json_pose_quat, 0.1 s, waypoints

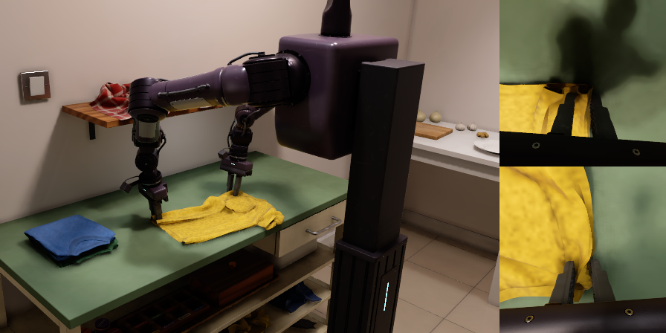R 548 -173 797, 0 17 -98, 99 14 2, 18. L 561 157 798, 4 -17 -98, 98 -17 7, 19. Base. Camera -639 1050 1492, 63 -70 -33, -73 -68 4
{"right": {"position": [0.548, -0.173, 0.797], "rotation": [0.058, -0.652, -0.753, -0.066], "gripper": 0.018}, "left": {"position": [0.561, 0.157, 0.798], "rotation": [0.079, 0.763, 0.641, -0.042], "gripper": 0.019}, "base": [0.000, 0.000, 0.000]}

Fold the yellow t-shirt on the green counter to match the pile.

{"right": {"position": [0.544, -0.175, 0.795], "rotation": [0.053, -0.657, -0.750, -0.064], "gripper": 0.008}, "left": {"position": [0.557, 0.158, 0.794], "rotation": [0.080, 0.763, 0.641, -0.041], "gripper": 0.007}}
